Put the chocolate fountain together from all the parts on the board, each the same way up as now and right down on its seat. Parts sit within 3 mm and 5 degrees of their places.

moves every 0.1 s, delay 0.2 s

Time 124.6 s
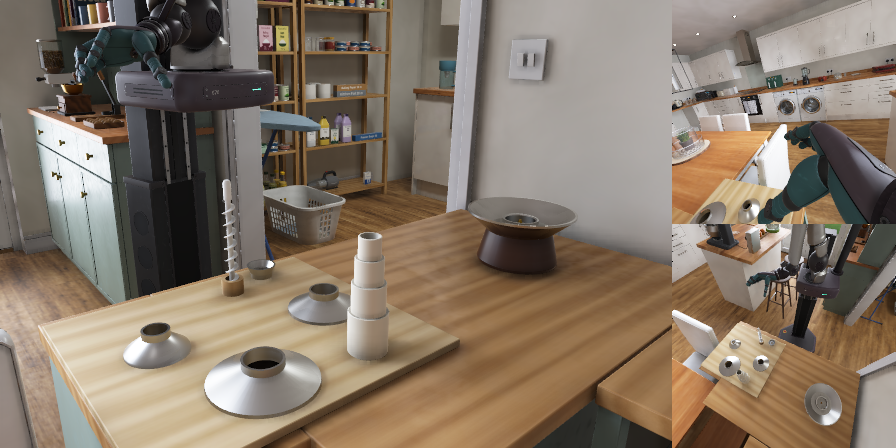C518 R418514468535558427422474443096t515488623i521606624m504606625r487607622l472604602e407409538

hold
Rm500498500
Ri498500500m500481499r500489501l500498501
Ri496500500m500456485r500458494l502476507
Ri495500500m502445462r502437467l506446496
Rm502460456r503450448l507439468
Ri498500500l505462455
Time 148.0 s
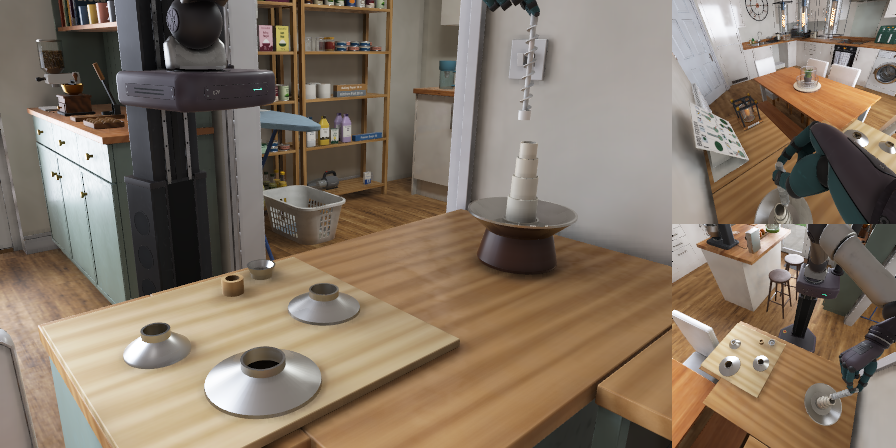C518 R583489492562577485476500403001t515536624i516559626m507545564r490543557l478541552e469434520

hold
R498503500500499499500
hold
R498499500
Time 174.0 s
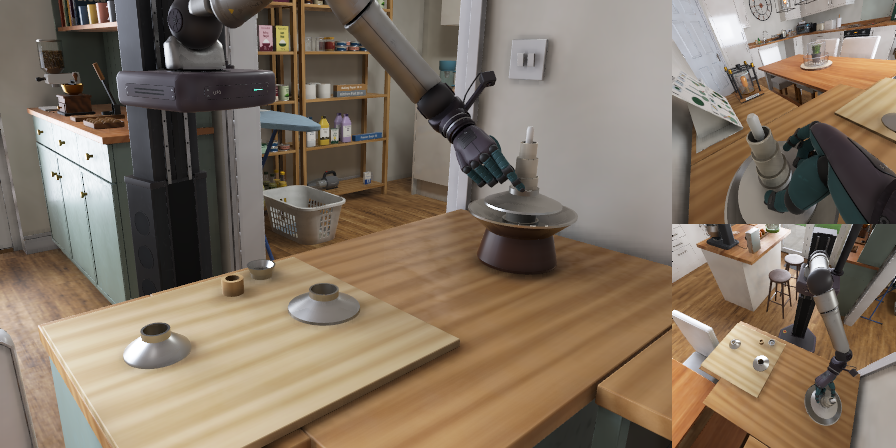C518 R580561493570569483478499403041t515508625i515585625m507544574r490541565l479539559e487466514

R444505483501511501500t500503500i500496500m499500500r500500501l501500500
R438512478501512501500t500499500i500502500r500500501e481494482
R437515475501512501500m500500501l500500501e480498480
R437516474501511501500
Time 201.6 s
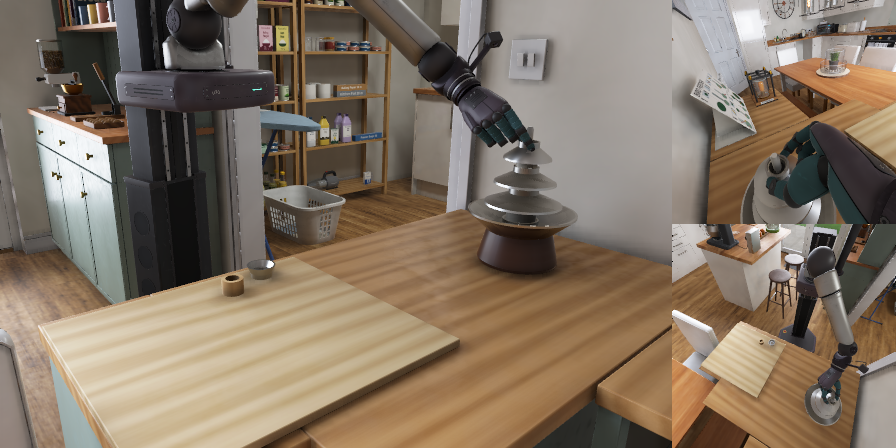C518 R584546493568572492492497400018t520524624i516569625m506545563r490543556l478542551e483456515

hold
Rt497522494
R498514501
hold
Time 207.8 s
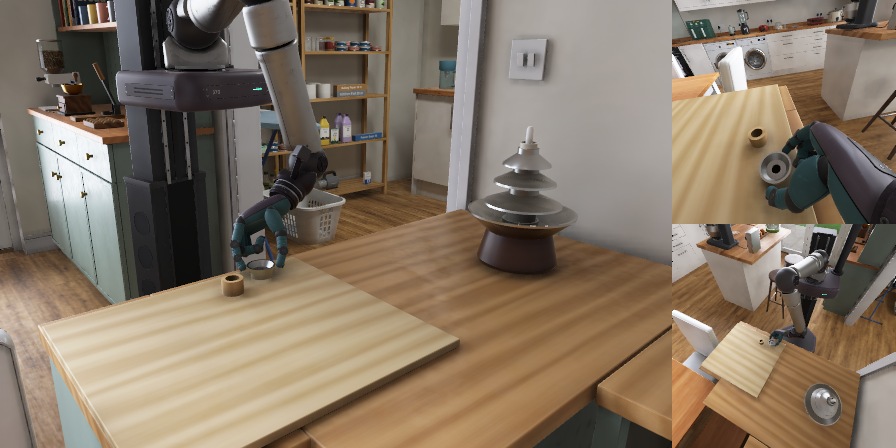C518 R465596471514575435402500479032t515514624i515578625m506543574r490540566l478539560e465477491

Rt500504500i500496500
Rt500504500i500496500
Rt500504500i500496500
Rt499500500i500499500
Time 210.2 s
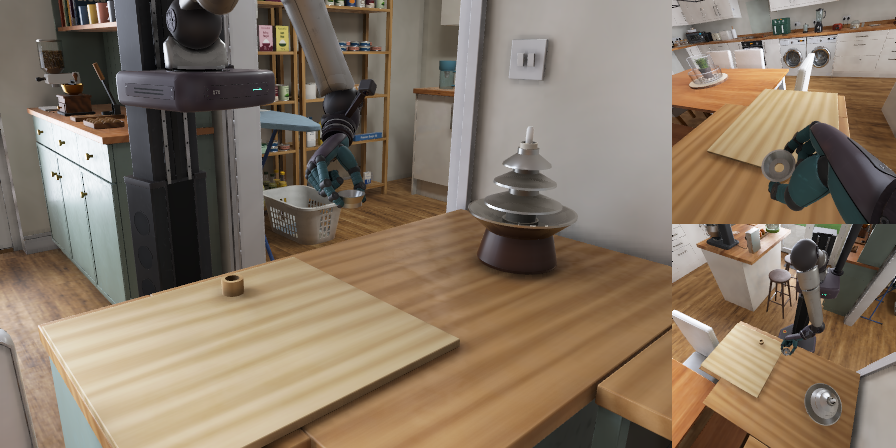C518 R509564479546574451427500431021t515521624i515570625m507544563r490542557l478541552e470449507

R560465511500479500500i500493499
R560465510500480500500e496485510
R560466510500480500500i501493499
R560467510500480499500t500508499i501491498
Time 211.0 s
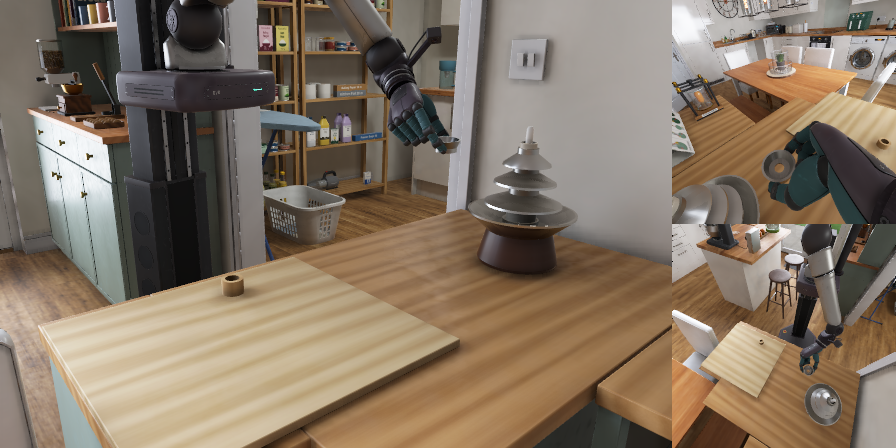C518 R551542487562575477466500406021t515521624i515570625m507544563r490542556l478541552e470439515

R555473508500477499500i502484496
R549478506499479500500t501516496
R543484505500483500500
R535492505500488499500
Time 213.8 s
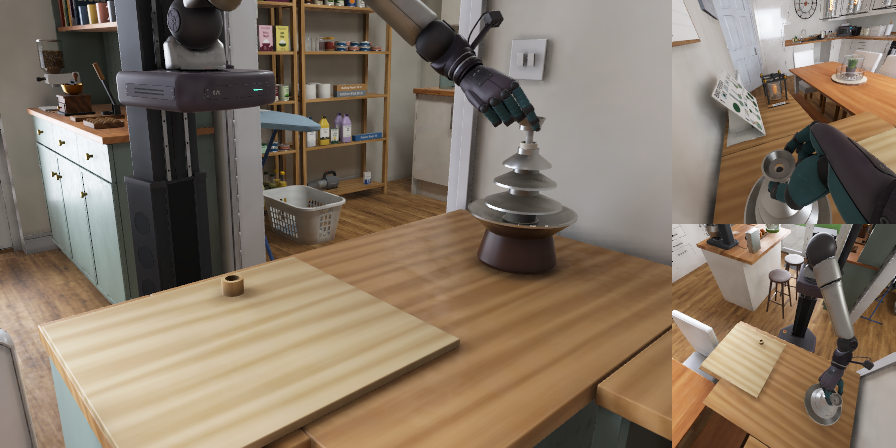C518 R585537493567575500505496400021t515521624i515570625m507545563r490543556l479541551e478447515

R498504500
hold
hold
hold
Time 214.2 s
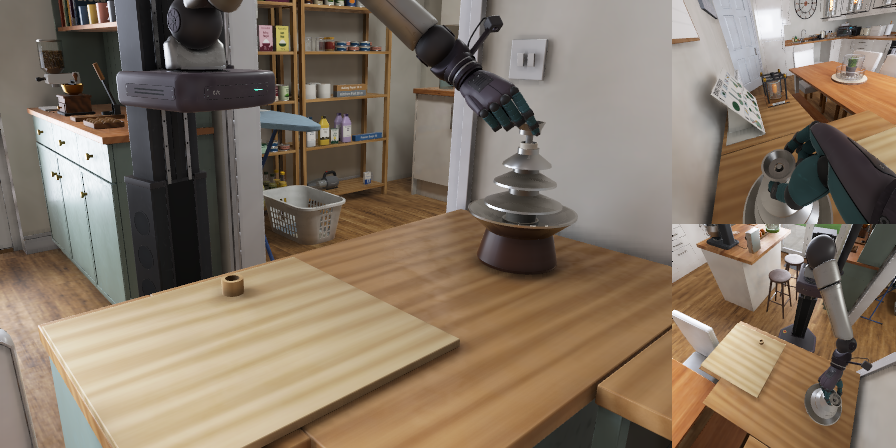C518 R584539493567575500505496400021t516522624i515570625m507545563r490543556l479541551e478448515

hold
R499499499t500503499i500497499
R499498499t499500500i500501500
R499497500t500498500i500502500
R498496500t500496500i500504500
R498495500t500490500i500512500m500499503r500499502l500499502
R498493500t500489500m500498506r500498505l500499504
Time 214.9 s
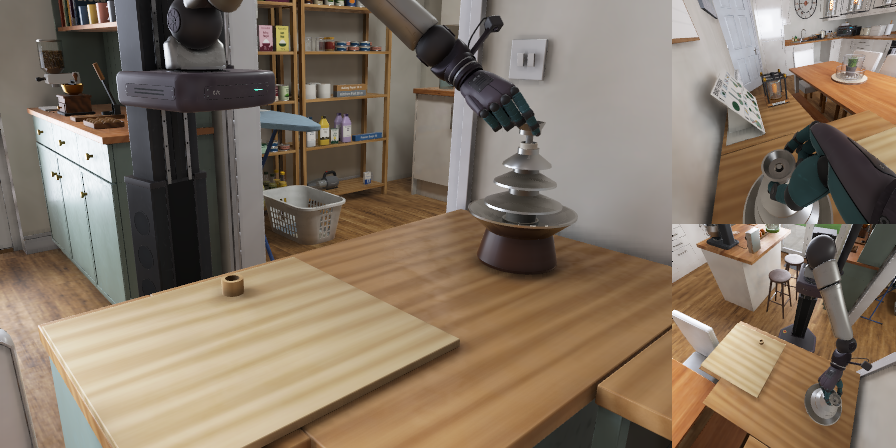C518 R585538492567575500505496400025t516519624i515572625m507545563r490543556l479541551e478448515

R499491500t499494500m500498507r500499504l500499503
R499488500m500500506r500497504l501499505
R499485500m500500505r500498504
R498483500r500499505l500499504
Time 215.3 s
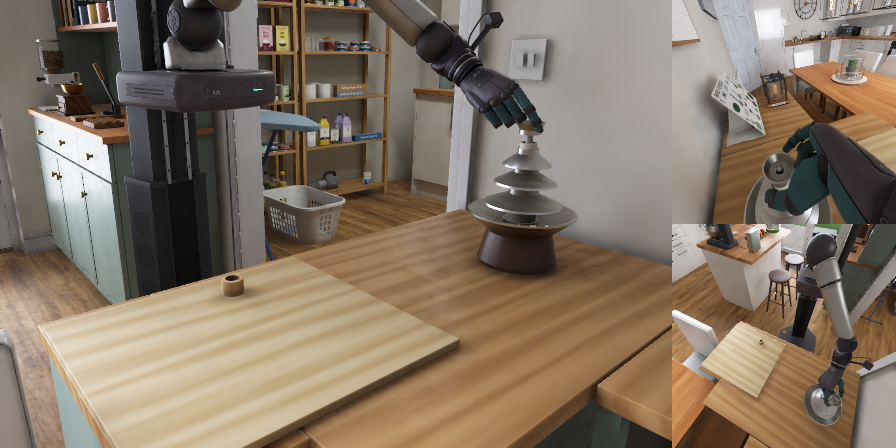C518 R585536492567575500505496400038t515510624i515583625m507543571r490541561l479540556e477446516

R498487500l500500502
hold
hold
hold
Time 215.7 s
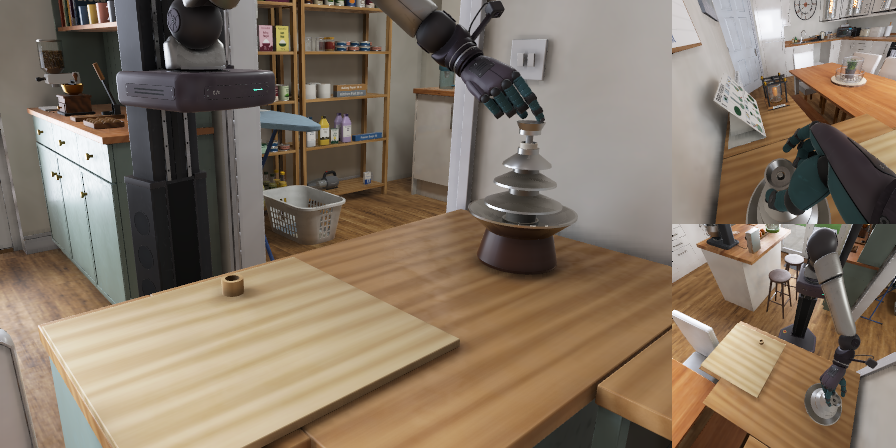C518 R584532492567575500505495400038t515510624i515583625m507543574r490540566l479539559e476444516

hold
Rt500499500i500502500m500500501
Rt500495501i502507501m499501512
Rt500487501i505512501m498511532
Rt500482499i507518499m499540546
Rt500484498i506512499m501559536
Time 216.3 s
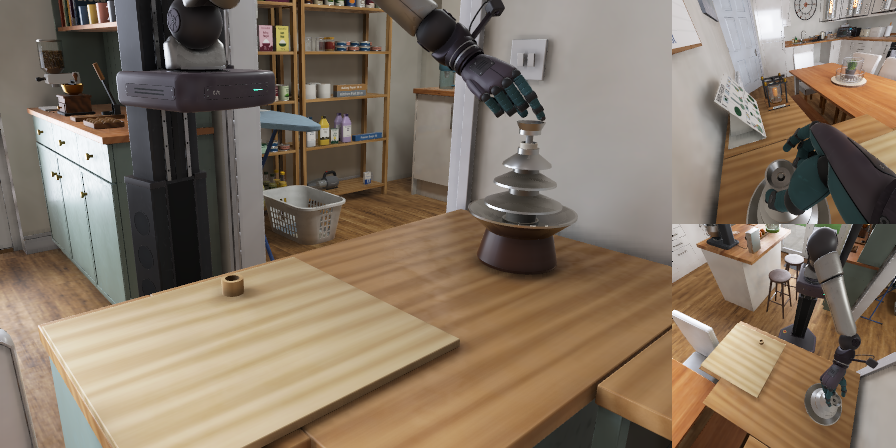C518 R585532492567575500505495400044t515507625i516588626m506543582r490540566l479539560e476444516

Ri504508499m502544517
Ri502504499m501524502
Ri501503499m500510500
hold
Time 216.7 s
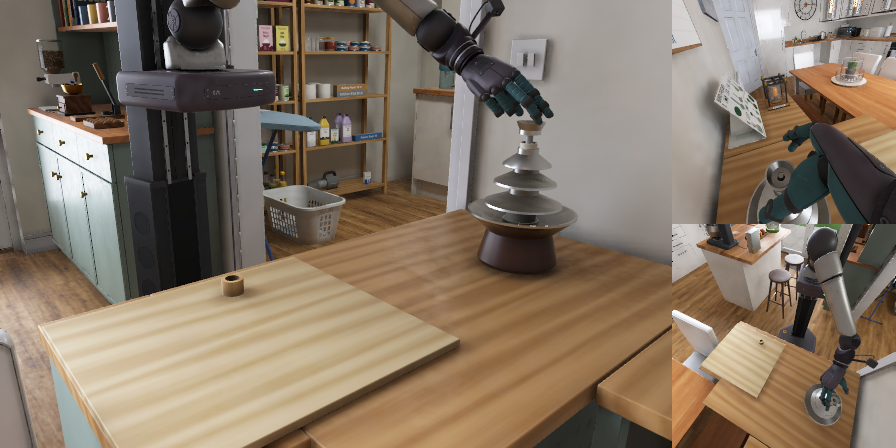C518 R585532492567575500505495400096t515489623i523604625m506598625r490540566l479539560e476444516

hold
R499499500500500501500t500502501i500499500m500499500
R499498500499499505500t500516501i500489500m500489500
R500498500499498511500t500513501m500489500
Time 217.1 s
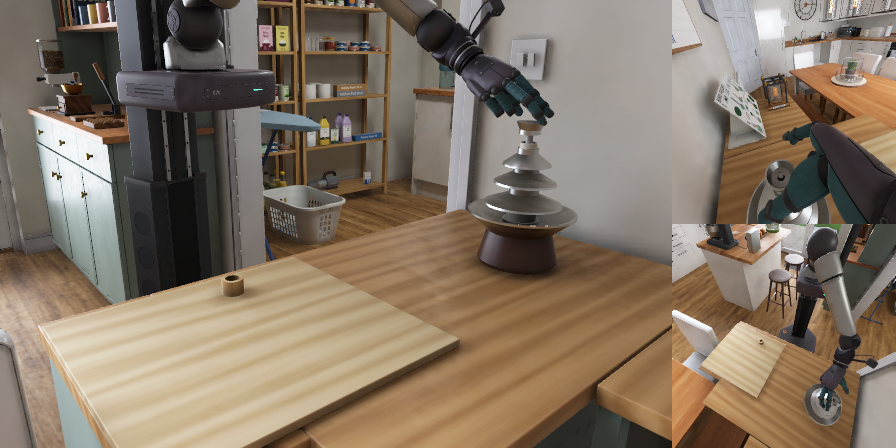C518 R585532492566575500505496400096t515488623i524602626m506605625r490540566l479539560e476444516

R501497500498497515500t501512501i500493499m500489500
R501497500499496518500t501504499i500491499m500488500
R502497501499496519500t500503498i500489500m500488500
R502497501499495519500t500507499i500488500m500488500
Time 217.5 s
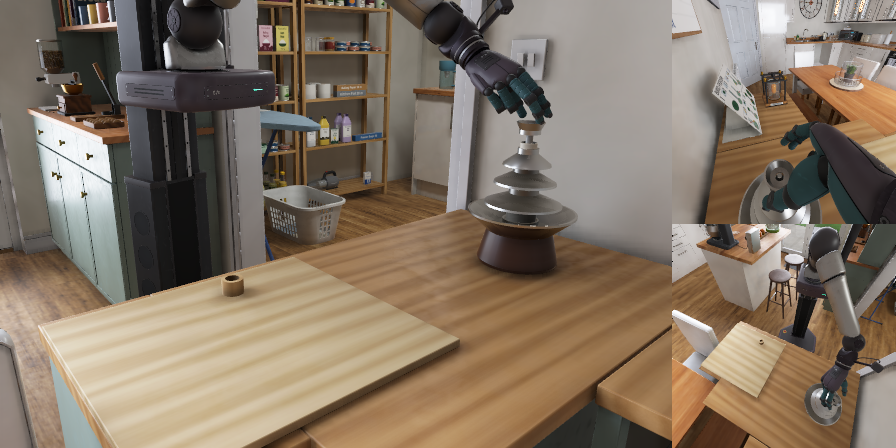C518 R585532492555584500508495400072t515504625i523590625m506591626r490540566l479539560e477444518

R502497502499495519500t500510500i500488500m500488500
R501497501498495520500t500511500i500488500m500488500
R501498501498496520500t500511500i500495500m500495500
R502498501498496520500t500510500i500496500m500494500
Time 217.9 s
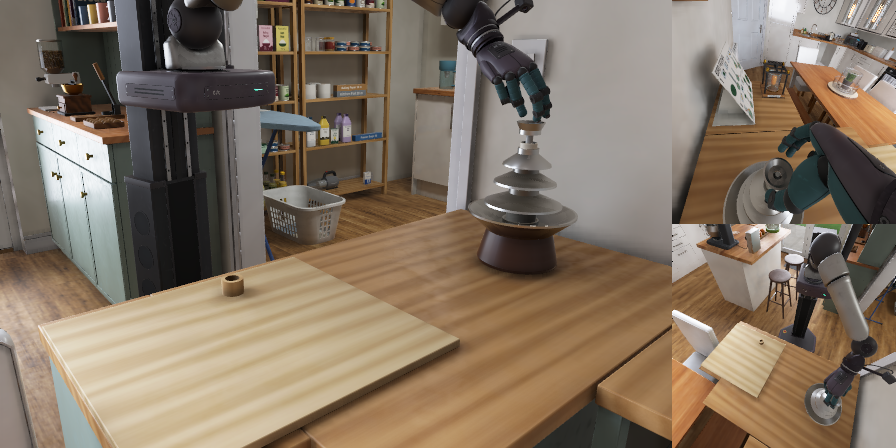C518 R585531493535594501515496401046t515513625i523574625m506575626r490540566l479539560e480447518

R502499501499496519500t500502499i500497499m500497499
R501498501499496519500t501512497i499490498m500490497r500500498l500500498
R501498501499496517500t500503500i500498500m500498500r499500500l501500500
R500499501499497514500t501514497i500495499m500494498r500500498l500500499
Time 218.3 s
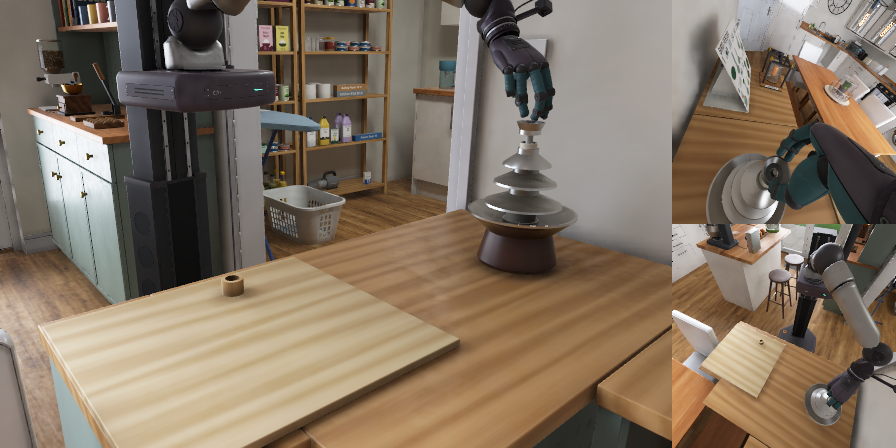C518 R585531493513599501520498402030t515522624i523567625m506568624r490540566l479539559e486453521

Rt499498501i501504501m500504501r500500501l500500501
hold
hold
Rt500497501
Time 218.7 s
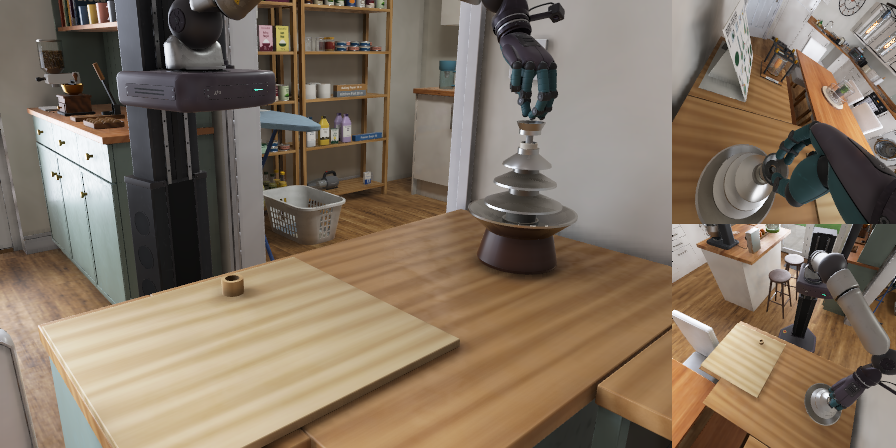C518 R586531493500600500522500403025t515527623i524567625m506568624r490540566l479539559e490457523

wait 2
R499502500
R499505500
R499508500
R498509500
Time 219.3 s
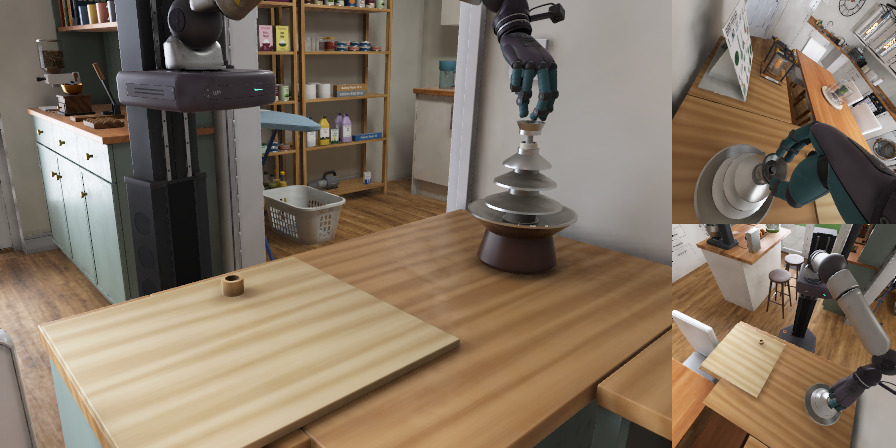C518 R586532493500600500522500403030t515524624i524569625m506569625r490540566l479539559e490458523

R498511500
R498516500i500501500
R498520500m500500501
R498524500t500501500
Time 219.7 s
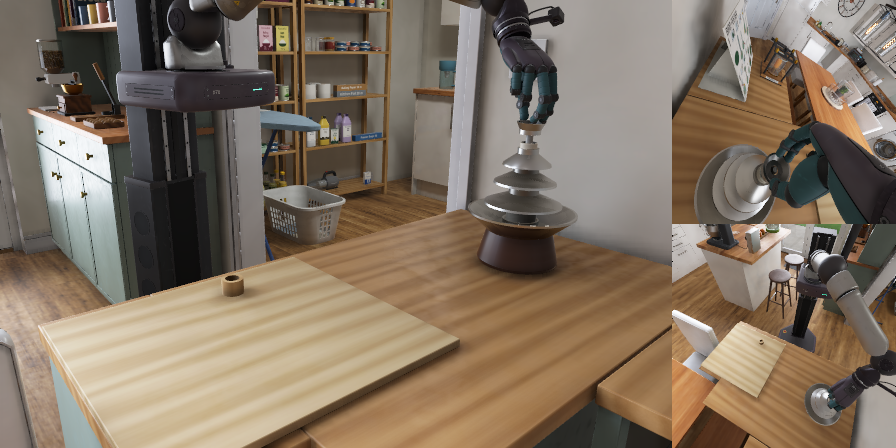C518 R586533493501600500522499403030t515524624i524568625m506569624r490540566l479539559e490459523

R498523501i500502501m501500501
R498522501m501501501
R498518501
hold
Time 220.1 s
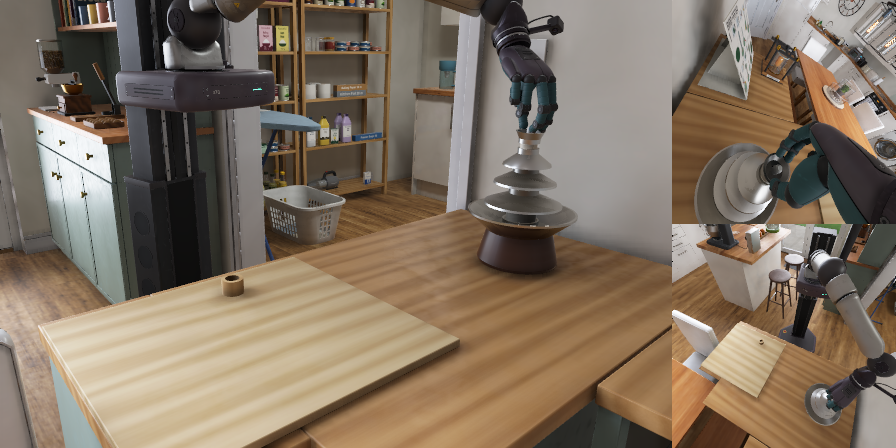C518 R586538493501600500522500402029t515524624i524568625m506568625r490540566l479539559e491461523

Rm500502502
Ri500503501
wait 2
R497502501t501502501
R497491501t501495501i500510501m500509502
R495476502501500501500t501481500i500524499m500523500
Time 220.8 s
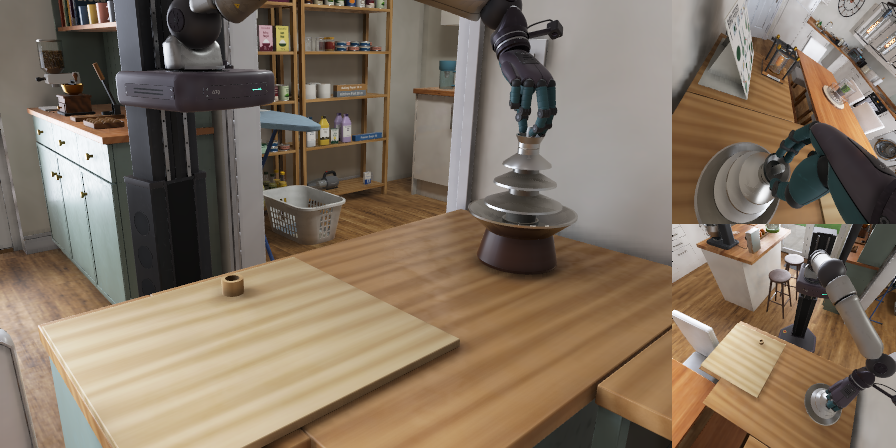C518 R586538493501600499522499403029t515524624i523568625m506568625r490540566l479539559e491461523

R492462503t501474499i500525499m500530499
R486458505501500496500t500483499i500513499m500516498
R481463507502500492500t499494499i500502500m500502499
R474471509503500487500i500497500
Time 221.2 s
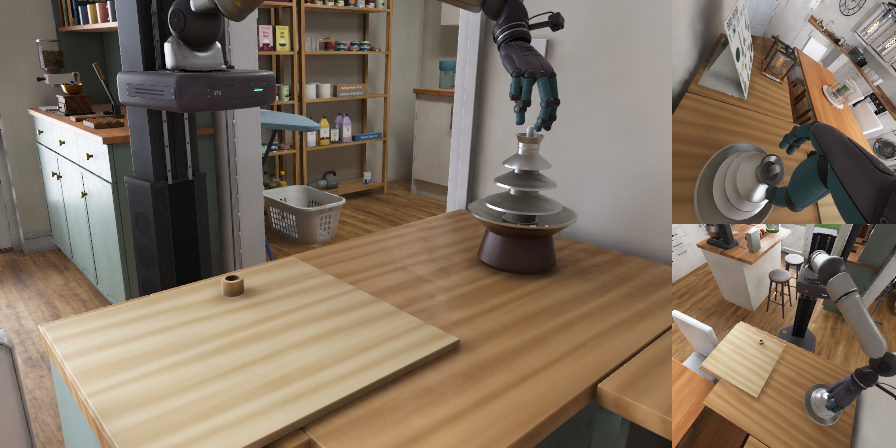C518 R585531494500600500522500403074t516504625i524593625m507594626r490540566l479539559e488455522

R470476511504500484500
R467480512504500484500
R469483512504500485500m500499500
R475487511503500489500
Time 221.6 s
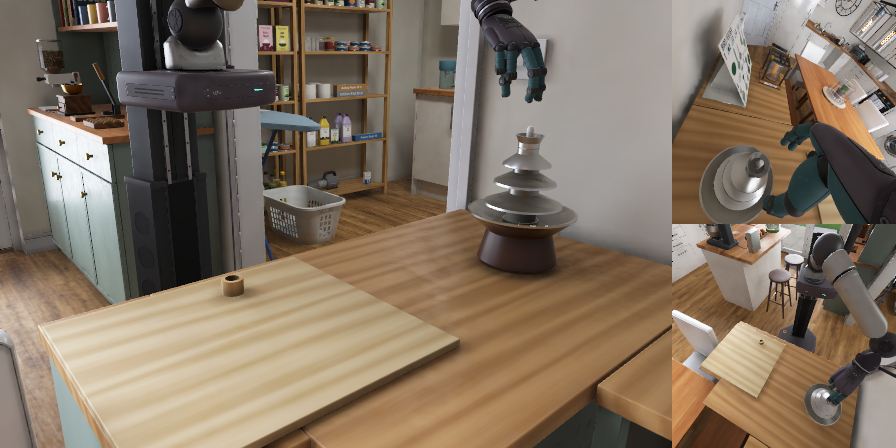C518 R577521497515599503522500403074t515503624i524591625m506592625r490540566l479539559e474440519

R481491508503500492500
hold
R494498502
R497499500500500499500
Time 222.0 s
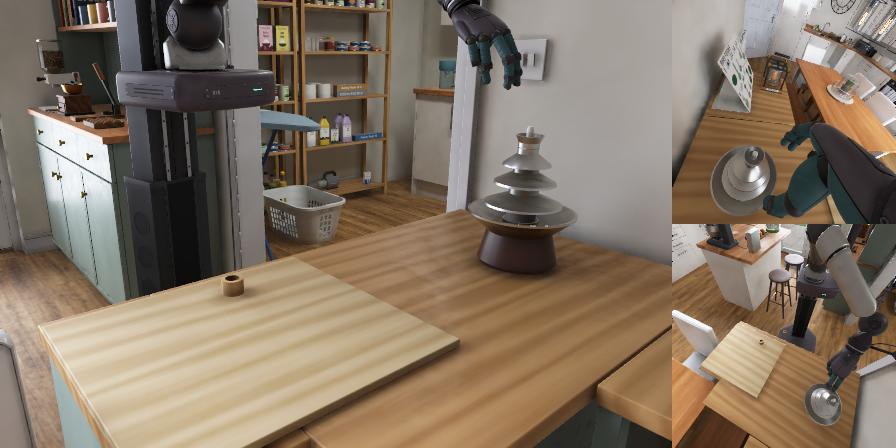C518 R570517500528596506522500402073t515503624i524591625m506591625r490540566l479539559e466432519

hold
hold
R498499500
hold
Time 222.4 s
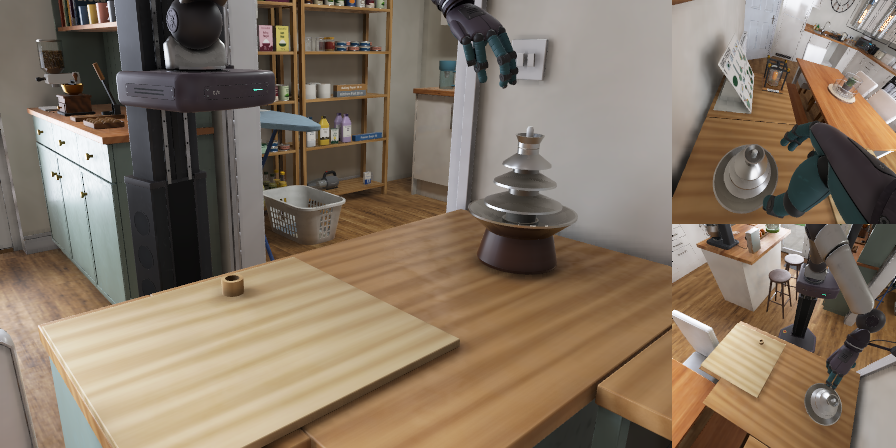C518 R570517500529596507522500403073t515503624i524591625m506591625r490540566l479539559e465432519

hold
hold
hold
hold
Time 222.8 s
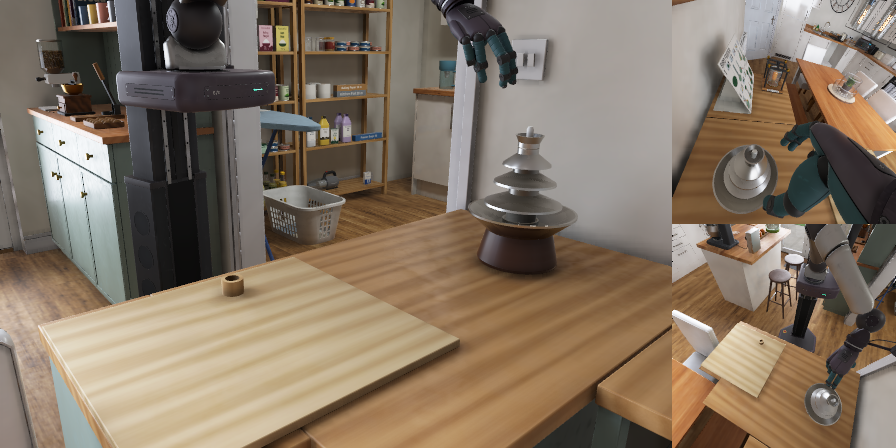C518 R570517500529596507522500402073t515503624i524591625m506591625r490540566l479539559e465432519

hold
hold
hold
hold
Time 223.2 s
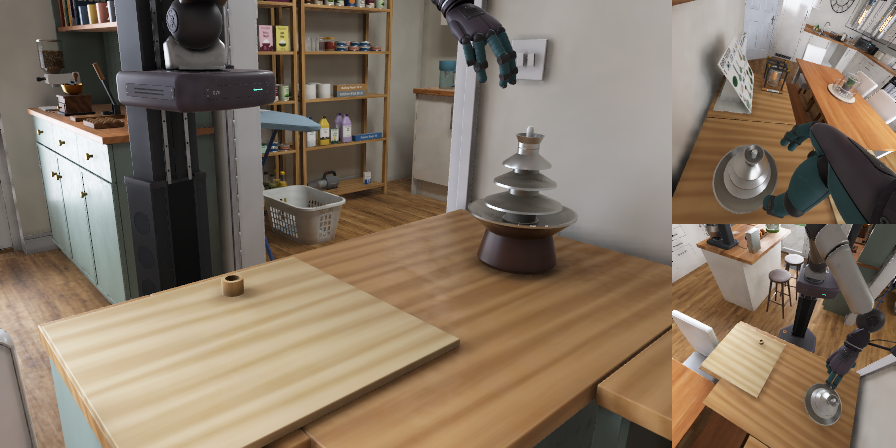C518 R570517500529596507522500402073t515503624i524591625m506591625r490540566l479539559e465432519

done
